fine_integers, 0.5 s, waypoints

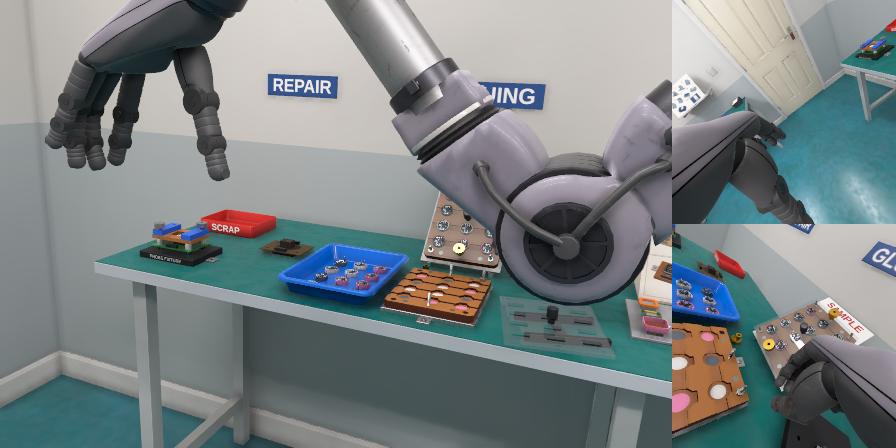R 376 -532 83, 10 -12 -99, 64 -75 16, 12, tips 15 34 124, 22 61 125, 5 61 126, -11 40 64, -27 37 58. L 580 259 348, 0 0 -100, -100 0 0, 96, tips 15 12 123, 26 -105 124, 5 -106 125, -16 -106 122, -40 -102 103. Base. Camera 254 633 421, 38 -89 -25, -91 -41 4
37645,-53209,8336,28055,10282,776,1199,1505,3414,12436,2169,6106,12547,500,6120,12580,-1134,4015,6446,-2703,3738,5778,57954,25861,34781,22199,-22213,12,9600,1501,1199,12308,2592,-10545,12443,500,-10621,12529,-1612,-10635,12168,-3973,-10203,10318,0,0,0

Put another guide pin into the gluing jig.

27799,-61086,6937,28536,10475,605,1391,1509,3289,12417,2196,6083,12552,500,6139,12580,-1133,4013,6594,-2717,3740,5892,57936,25837,34745,22206,-22217,8,9600,1500,1199,12308,2592,-10544,12443,500,-10621,12529,-1612,-10635,12168,-3973,-10203,10318,-1,-5,1
